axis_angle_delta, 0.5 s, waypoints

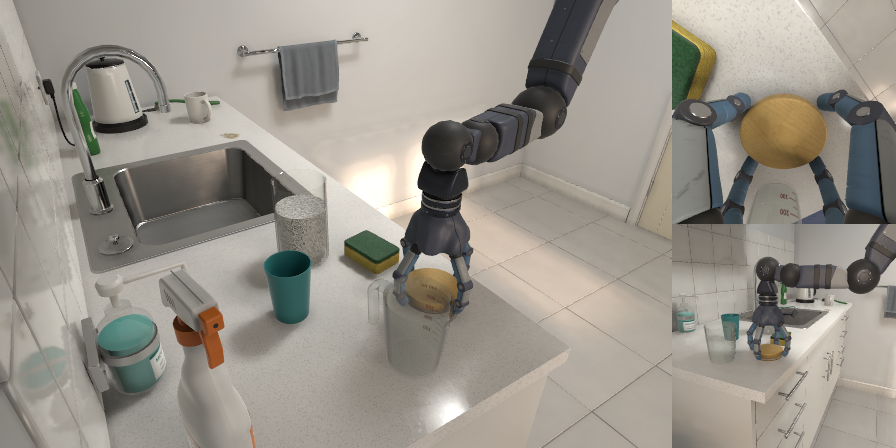R 412 86 23, 0 0 -100, 0 100 0, 103, tips 0 -60 146, 59 1 147, 0 59 147, -60 0 146. Base. Camera 856 537 513, -43 -75 -51, -86 51 -2

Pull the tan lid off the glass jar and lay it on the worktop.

position: 0.1 0.0 3.5; gripper: 13.0; thumb: 0.0 -1.3 0.0; index: 1.4 0.0 0.0; middle: 0.0 1.4 0.0; ring: -1.3 0.0 0.0
base: 0.0 0.0 0.0
